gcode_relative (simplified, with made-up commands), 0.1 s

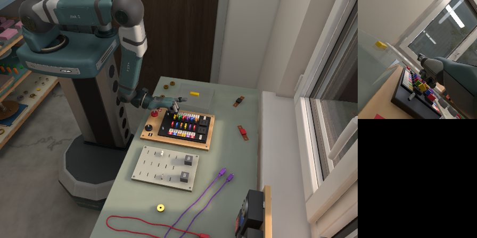R 62 492 739, 2 61 -79, 3 79 62, 0, tips 54 100 78, 23 47 56, 5 46 54. Base. Camera 797 659 1533, -66 -15 -73, -22 98 -1

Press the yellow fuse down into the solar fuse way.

G91 G1 X-0.4 Y0.3 Z-3.0
